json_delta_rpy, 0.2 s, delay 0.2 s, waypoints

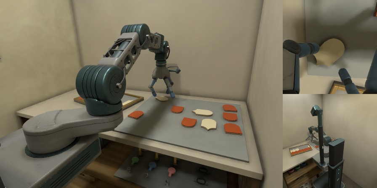R 679 -133 53, -1 1 -100, -76 65 1, 66, tips 0 -43 158, 124 0 138, 0 42 157, -124 0 138. Base. Camera -218 -453 379, 84 43 -33, 43 -90 -5

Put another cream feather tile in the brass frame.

{"arm": {"position": {"x": 1.8, "y": -4.6, "z": -3.8}, "rotation": {"roll": -0.4, "pitch": -0.3, "yaw": 0.2}, "thumb": {"thumb_x": 0.0, "thumb_y": -0.2, "thumb_z": 0.0}, "index": {"index_x": -0.1, "index_y": 0.0, "index_z": 0.2}, "middle": {"middle_x": 0.0, "middle_y": 0.1, "middle_z": -0.1}, "ring": {"ring_x": 0.8, "ring_y": 0.0, "ring_z": 0.6}}, "base": {"forward": 0.2, "left": 0.0, "turn_left": 0.0}}
